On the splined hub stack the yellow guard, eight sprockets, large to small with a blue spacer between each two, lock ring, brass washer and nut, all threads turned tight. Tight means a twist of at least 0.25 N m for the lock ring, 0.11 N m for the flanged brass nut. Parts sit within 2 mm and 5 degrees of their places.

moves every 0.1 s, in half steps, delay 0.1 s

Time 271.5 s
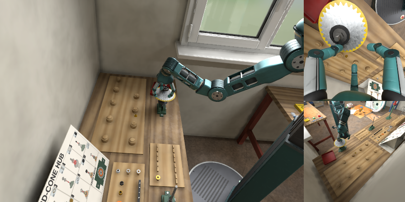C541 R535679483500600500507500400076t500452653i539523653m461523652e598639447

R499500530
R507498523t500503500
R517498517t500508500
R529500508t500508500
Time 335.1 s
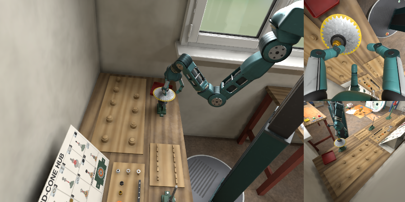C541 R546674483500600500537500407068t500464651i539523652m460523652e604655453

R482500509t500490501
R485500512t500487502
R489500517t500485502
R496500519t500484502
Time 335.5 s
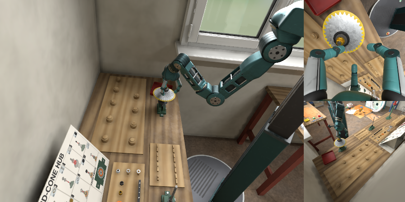C541 R543674483500600500538500408071t500460652i539523652m460523652e602655454

R509502518t500487501
R516500513t500492500
R517500506t500499500
R515500501t500505500
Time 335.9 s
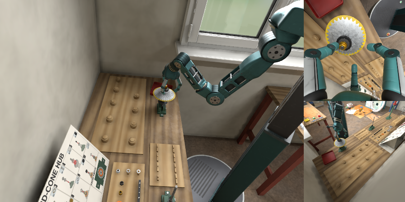C541 R545674486500600500538500407080t500447653i539523652m460523652e603655455

R516500498t500508500
R516500496t500510500
R516500492t500511499
R513500489t500511499
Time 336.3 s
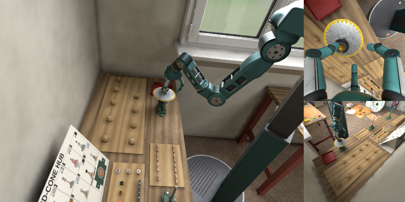C541 R548674486500600500537500407078t500450653i539523652m460523652e605656454

R506500487t500511499
R497500486t500509499
R491500487
R483500489
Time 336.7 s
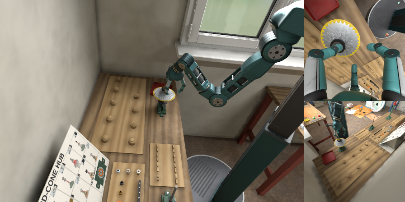C541 R549674484500600500537500407071t500460652i539523652m460523652e606656453

R480500493t500501500
R478500498t500496500
R477500502t500494501
R479500506t500491501
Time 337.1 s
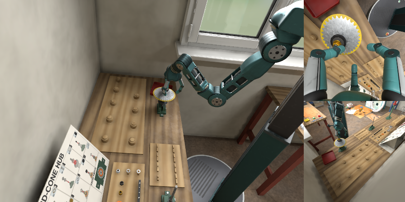C541 R546674483500600500537500407068t500464651i539523652m460523652e604655453

R481500507t500489502
Rt500486502
R493500509t500484502
Rt500485502
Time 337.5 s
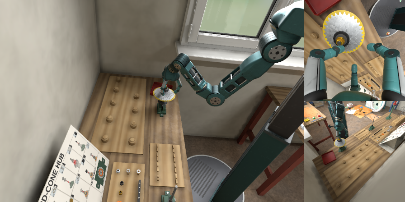C541 R543674483500600500538500408071t500460651i539523652m460523652e602655454

Rt500486502
Rt500490501
hold
R500500504t500499500
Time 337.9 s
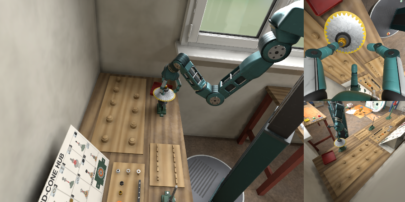C541 R543674484500600500538500408081t500446653i539523652m460523652e602655454

R498500507t500503500
R501500508t500505500
R505500509t500507499
R511500506t500507499
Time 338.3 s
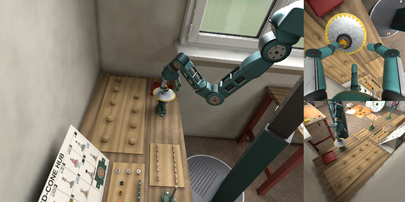C541 R543674486500600500538500407078t500449653i539523652m460523652e602655455

R515500505t500507499
R518500502
R521500498t500507499
R523500493t500508499
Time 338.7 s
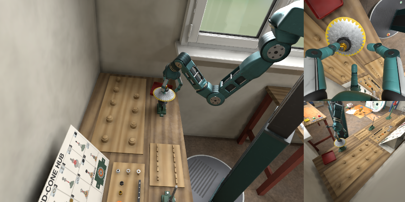C541 R546674487500600500538500407078t500450653i539523652m460523652e604656455

R519500488t500510499
R514500486
R505500485t500510499
R496502484t500508499
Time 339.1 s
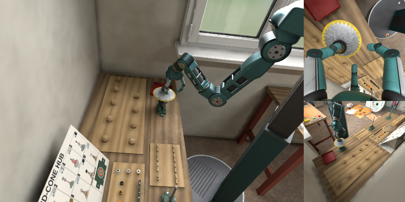C541 R549674485500600500537500407073t500457652i539523652m460523652e606656454

R491502487
R486500491t500501500
R481500495t500499501
R478500498t500496501
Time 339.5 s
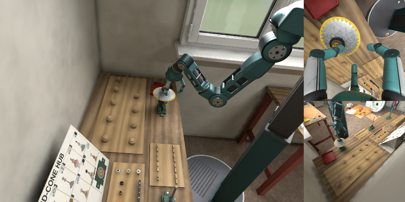C541 R548674483500600500537500407069t500463651i539523652m460523652e605656453

R477500500t500493501
R478500504t500491501
R479502508t500489502
R485502512t500486502
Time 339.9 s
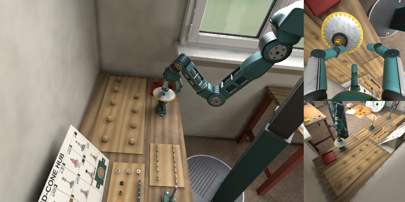C541 R544674483500600500538500407068t500465651i539523652m460523652e603655454

R491500516t500484502
R500500517t500484502
R508500516t500487501
R515500511
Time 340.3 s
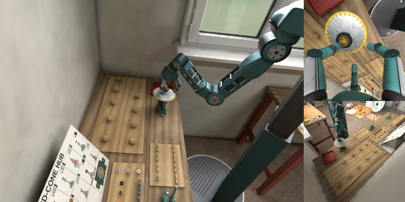C541 R543675485500600500538500407079t500448653i539523652m460523652e602655455

R517500504t500502500
R517500500t500507499
R516500498t500508499
R518500495t500509499
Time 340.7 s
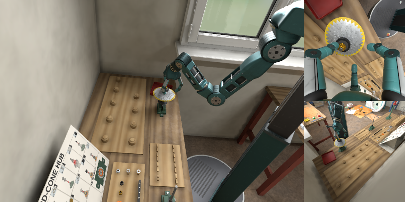C541 R546674487500600500538500407079t500448653i539523652m460523652e605656455

R516500492t500510499
R511500489t500510499
R505500485t500510499
R499500485t500509499
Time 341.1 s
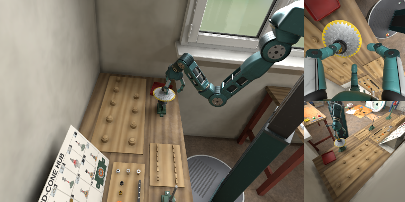C541 R549674485500600500537500407075t500454652i539523652m460523652e606656454

R491500487
R483500489t500505500
R477500490t500502500
R471500492
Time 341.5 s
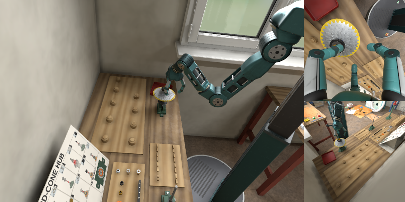C541 R549674484501600500536500407069t500463652i539523652m460523652e605656453

R468502495t500496501
R473500502t500493501
R482500509t500490502
R488500513t500488502
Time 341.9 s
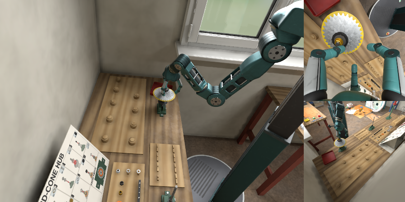C541 R544675483500600500538500407068t500464651i539523652m460523652e603655454

R493500516t500486502
R502500516t500486501
R508502516t500487501
R515500511
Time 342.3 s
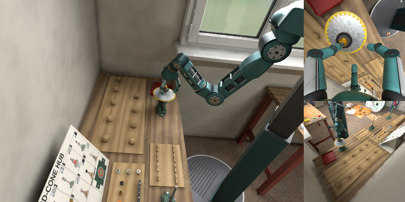C541 R543675485500600500538500408076t500452653i539523652m460523652e602655454

R517500506
R518498502t500504500
R516500498t500506499
R515502494t500508499
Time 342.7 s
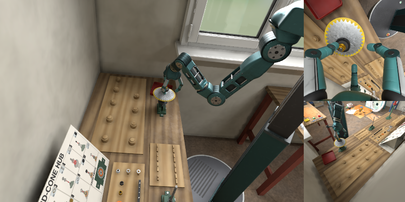C541 R547675486500600500538500407079t500447653i539523652m460523652e605656455

R516502492t500509499
R513500489t500510499
R508500486t500511499
R499500485t500510499
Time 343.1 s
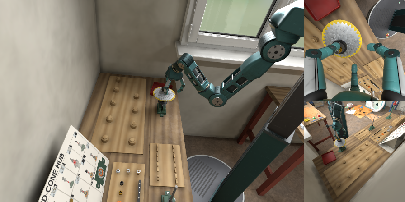C541 R549675485500600500537500407076t500453652i539523652m460523652e607657454

R491500487t500508499
R483500489
R477500492t500503500
R472500494t500500501
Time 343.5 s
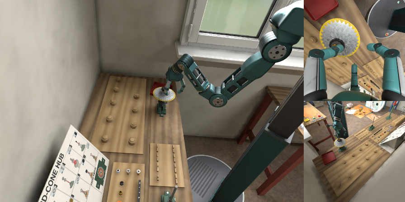C541 R548675484501600500536500407069t500463651i539523652m460523652e606656453

R471500498t500495501
R475500503t500492501
R481500507t500490502
R488500509t500488502
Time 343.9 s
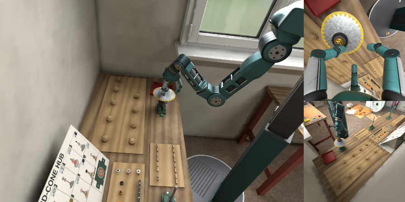C541 R544675483500600500538500407068t500465651i539523652m460523652e603655454

Rt500485502
Rt500485502
Rt500486501
Rt500488501
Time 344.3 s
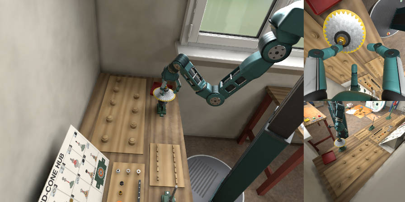C541 R543675483500600500538500408076t500452653i539523652m460523652e602655454

Rt500494500
Rt500498500
Rt500502500
R500500500t500504500
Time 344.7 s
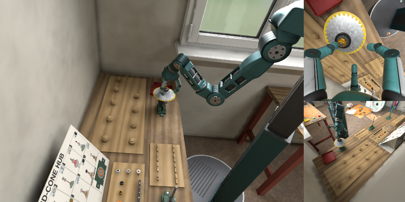C541 R543675484500600500538500407080t500446653i539523652m460523652e602655454

R500500504t500505500
R499500509t500507500
R504500509t500507499
R507500508t500506499
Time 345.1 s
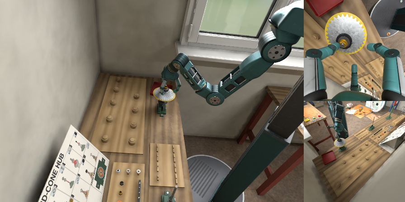C541 R543675485500600500538500407077t500451653i539523652m460523652e602655455

R515500505t500506499
R519498504
R522500500t500506499
R524500495t500507499
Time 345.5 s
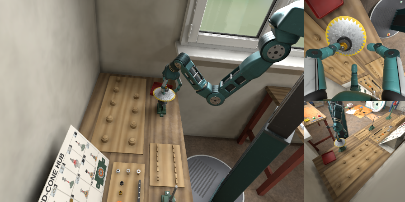C541 R545675487500600500538500408077t500451653i539523652m460523652e603655455

R522500491t500509499
R519500488
R511500485t500511499
R502500484t500510499
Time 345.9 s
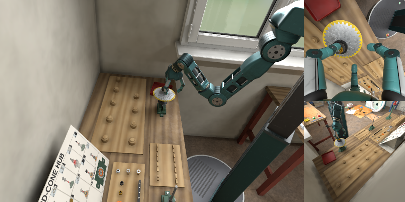C541 R549675486500600500537500407074t500455652i539523652m460523652e607657454

R494500485
R489500487
R484500493t500500501
R481500496t500497501
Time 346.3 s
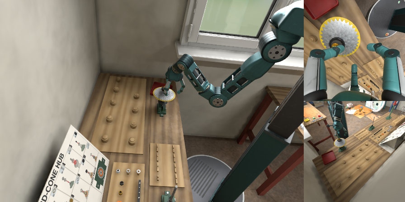C541 R548675483500600500537500407069t500463651i539523652m460523652e606656453

R478500500t500494501
R479500502t500492501
R479500506t500490501
R482502509t500487501
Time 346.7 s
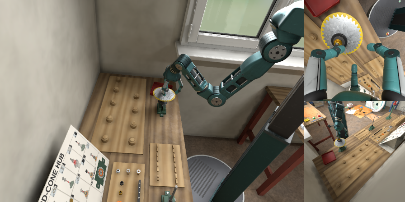C541 R545675483500600500537500407068t500464651i539523652m460523652e604655453

R486502514t500485502
R494500517t500484502
R505500518t500485502
R511500513t500490500
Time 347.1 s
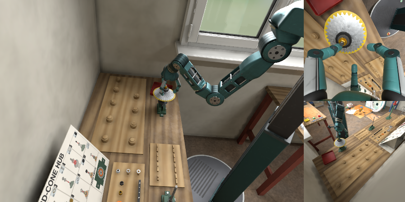C541 R543675485500600500538500408078t500450653i539523652m460523652e602655454

R516500507t500498500
R516500502t500506500
R515500501t500508500
R516500498t500509499
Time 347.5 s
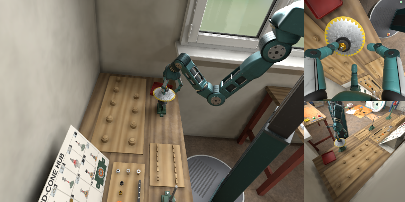C541 R546675486500600500538500407079t500448653i539523652m460523652e604656455

R518500495t500510499
R515500490t500510499
R512500487t500510499
R505502485t500511499
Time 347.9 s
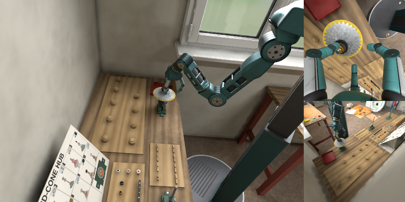C541 R549675486500600500537501407078t500450653i539523652m460523652e606656454

R498502484t500512499
R491500487
R482500488
R476500488
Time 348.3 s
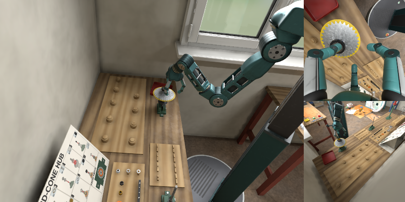C541 R549675485501600501536500407074t500455653i539523652m460523652e606656453

R470500488
R463500488
R459500488
R458500491t500504499
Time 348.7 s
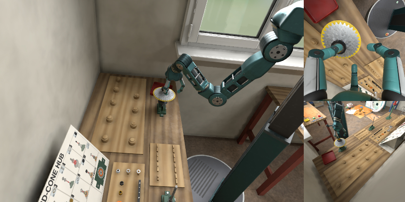C541 R549675486503600501533500406072t500458652i539523652m460523652e604655454

R457500493
R458500492t500501499
R463500493t500499500
R468500495t500497500
